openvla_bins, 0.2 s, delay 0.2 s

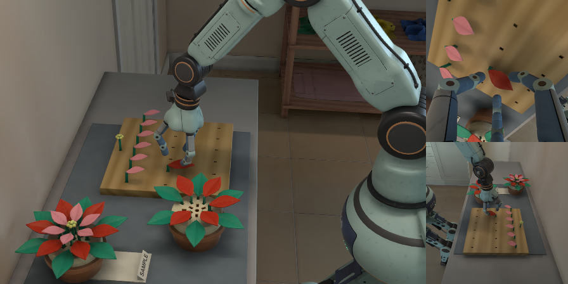R -87 27 1462, -16 79 58, 99 16 5, 49, tips 0 -32 147, 28 16 146, -28 16 146. Base. Camera 976, 2 -81 -59

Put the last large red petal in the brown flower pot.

128 135 133 127 131 128 87 128 128 128 128 128 128 128 128 128 128 128 128
